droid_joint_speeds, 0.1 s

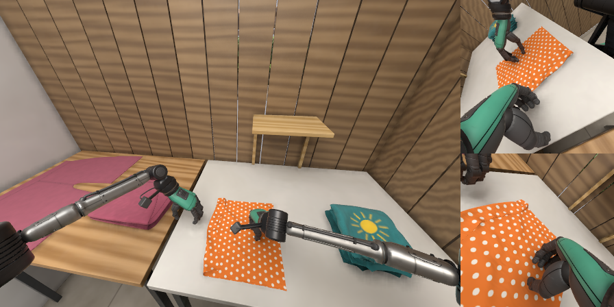R joints 66 34 -92 104 28 -62 71, 475 -20 815, -1 1 -100, 97 24 -1, 26, tips 14 26 124, 22 68 125, 4 67 125, -12 68 122, -28 70 109. L joints 52 54 -57 87 93 -73 -67, 474 247 844, -1 14 -99, -3 99 15, 56, tips 15 -11 125, 21 -83 125, 4 -82 125, -13 -83 122, -28 -85 109. Torso joints 290. Base. Camera 126 14 1368, 84 13 -52, 15 -99 -1

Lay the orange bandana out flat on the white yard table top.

[0.04, 0.05, 0.00, 0.04, 0.06, 0.06, -0.11, 0.69, 0.009, -0.018, -0.001, -0.010, 0.018, 0.000, 0.001, 0.028, -0.003, 0.000, 0.019, 0.000, 0.000, 0.018, 0.000, 0.04, -0.07, -0.01, -0.02, -0.04, -0.02, 0.06, 0.46, -0.001, -0.030, 0.000, 0.000, 0.039, 0.010, 0.002, 0.046, -0.002, 0.000, 0.041, 0.000, -0.001, 0.051, 0.000, 0.000, 0.000, 0.000, 0.00]
